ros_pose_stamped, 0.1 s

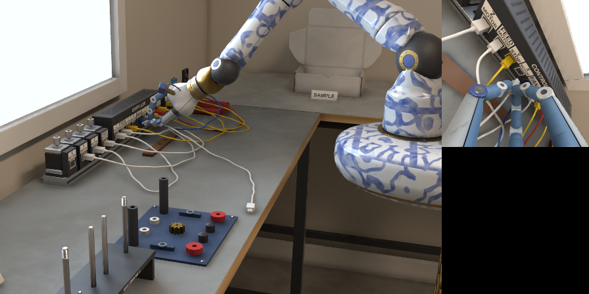R 727 -76 65, 80 -5 -59, 22 -90 38, 4, tips 0 -14 146, 1 1 140, -12 9 146. Base. Camera 111 1491 527, 25 -92 -31, -96 -27 2
pose: {position: {x: 0.7268, y: -0.0756, z: 0.0648}, orientation: {x: 0.872, y: 0.188, z: 0.434, w: 0.124}}
gripper: {position: 0.0044}
thumb: {thumb_x: 0.0000, thumb_y: -0.0142, thumb_z: 0.1455}
index: {index_x: 0.0012, index_y: 0.0006, index_z: 0.1400}
middle: {middle_x: -0.0120, middle_y: 0.0092, middle_z: 0.1461}
base: {forward: 0.0000, left: 0.0000, turn_left: 0.000}

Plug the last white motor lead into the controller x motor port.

pose: {position: {x: 0.7316, y: -0.0742, z: 0.0587}, orientation: {x: 0.873, y: 0.201, z: 0.430, w: 0.112}}
gripper: {position: 0.0000}
thumb: {thumb_x: 0.0000, thumb_y: -0.0032, thumb_z: 0.1402}
index: {index_x: 0.0006, index_y: -0.0001, index_z: 0.1393}
middle: {middle_x: -0.0028, middle_y: -0.0051, middle_z: 0.1385}
